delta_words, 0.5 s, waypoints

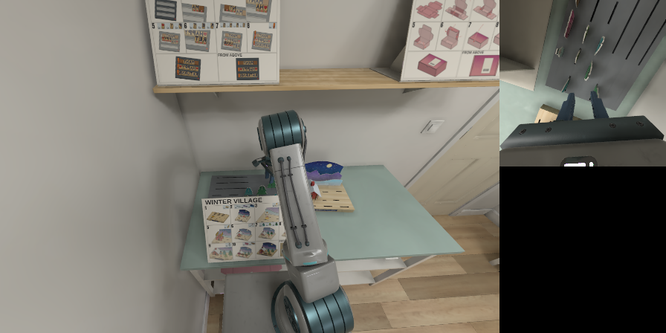R 104 656 606, -1 100 0, -49 0 87, 30. Base. Head -3 43. Camera 810, 0 68 73, 100 0 0

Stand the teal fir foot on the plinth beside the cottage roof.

R left 106 down 35 away 2 cw 26
